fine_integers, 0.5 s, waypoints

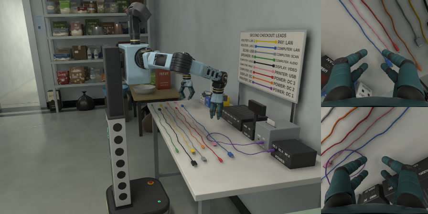R 423 -374 96, -3 3 -100, 66 75 0, 31, tips 19 -23 131, 19 23 131, -19 23 131, -19 -23 131. L 422 66 97, -3 -3 -100, -71 71 0, 31, tips 18 24 131, 19 -23 131, -19 -23 131, -19 23 131. Base. Camera -251 -1586 560, 26 92 -29, 96 -28 -3
42350,-37398,9561,-10963,-28995,-321,3073,1874,-2349,13108,1857,2344,13072,-1857,2313,13094,-1857,-2339,13093,42231,6577,9686,11930,-28685,259,3063,1849,2358,13120,1857,-2325,13139,-1857,-2344,13117,-1857,2326,13113,0,0,0

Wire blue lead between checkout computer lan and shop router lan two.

36687,-57495,9590,-19714,-24002,-479,3058,1876,-2374,13072,1857,2262,13073,-1857,2322,13088,-1857,-2327,13073,42560,12321,9587,18257,-25187,387,3114,1849,2374,13138,1857,-2319,13150,-1857,-2379,13124,-1857,2348,13098,-8,23,1
